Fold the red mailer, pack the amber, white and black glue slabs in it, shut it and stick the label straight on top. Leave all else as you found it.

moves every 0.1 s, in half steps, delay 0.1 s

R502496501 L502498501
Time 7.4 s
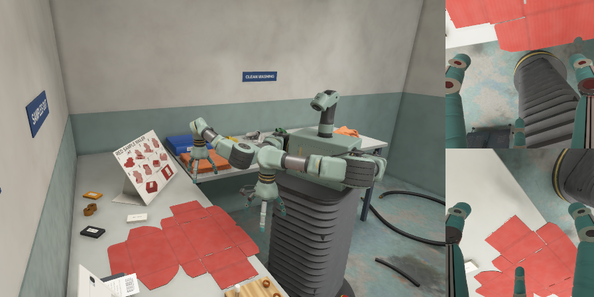C519 R475641555500600499573499432142t500418647i571541647m429541647e522597507 L543645471500600500426500568142t500582647i571459647m429459647e604581436

R503496504
R502490510502506501500
R502480523505512503500
R502468543509524504500
R503454563512534503500
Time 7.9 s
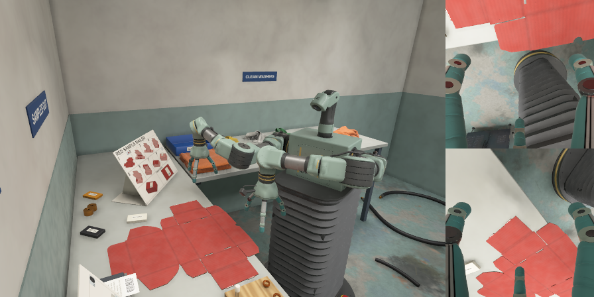C519 R474640557500600500571500430142t500418647i571541647m429541647e522597507 L543645471500600500426500568142t500582647i571459647m429459647e603581436

R507440583515546505500
R513426599520556505500e458492537
R524416613523568507500e453494544
R535404625527578508500e446494554
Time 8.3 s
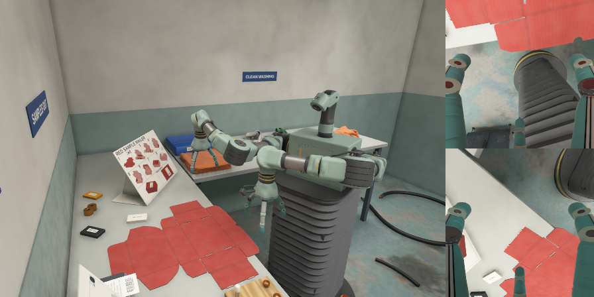C519 R475631569499600509553508416142t500418647i571541647m429541647e517594512 L543645471500600500426500568142t500582647i571459647m429459647e603581436

R551394631530588512500e444488562
R569386635531598515500e443484568
R588380631534608516500e441486578 L504498500
R606376621535616519500e442484585
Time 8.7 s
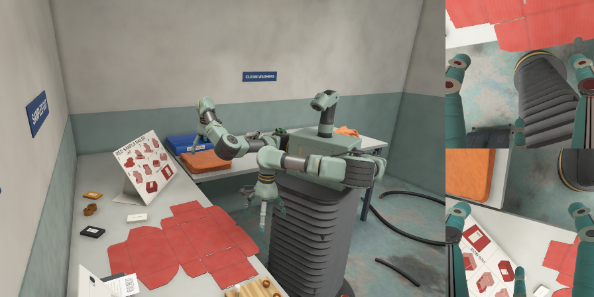C519 R482615591501597525507525403142t500418647i571541647m429541647e507592522 L543645471500600500426500568142t500582647i571459647m429459647e603581436

R624376608539624521500e444488591
R638378588541630522500e447486597
R650384567544634523500e451488603
R655390543546638524500e454494606
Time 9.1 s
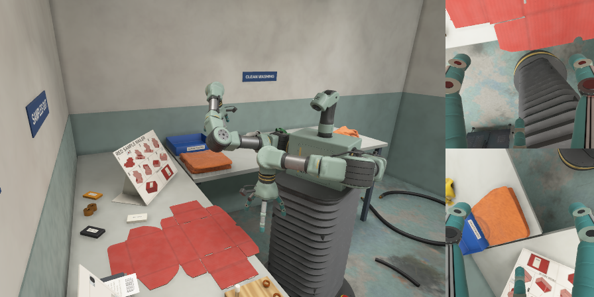C519 R501594611514591540441540430142t500418647i571541647m429541647e497588537 L543645471500600500426500568142t500582647i571459647m429459647e604581436

R654400516550640526500e460496607
R648410491551642527500e466496608
R637424468553640528500e472498611
R622438448556638527500e478500611
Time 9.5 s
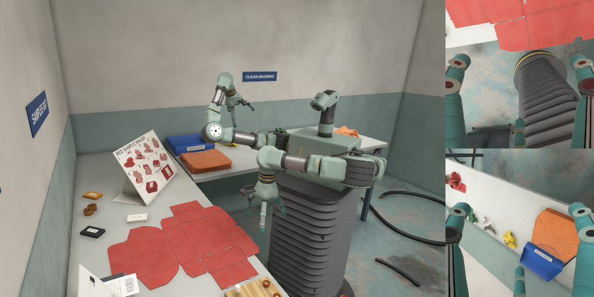C519 R527577616536582544407537506142t500418647i571541647m429541647e490586556 L543645471500600500426500568142t500582647i571459647m429459647e604581436

R603452432558634523500e483506609
R582464422557630520500e488512605
R560476416558624519500e494510601
R542486416557618516500e498512597
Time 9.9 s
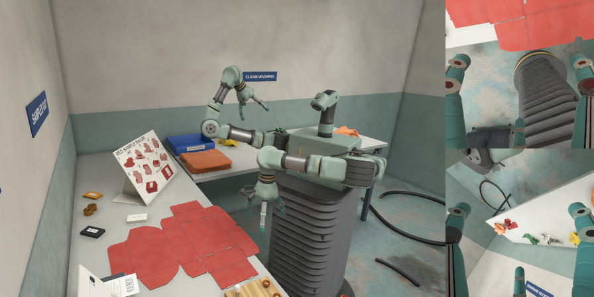C519 R545568606556576533439510579142t500418647i571541647m429541647e487586575 L543645471500600500426500568142t500582647i571459647m429459647e604582436

R525496419555610515500e502512589
R512506424552602512500e506512585
R500512431548592510500e507514574
R493516441544582505500e509514569
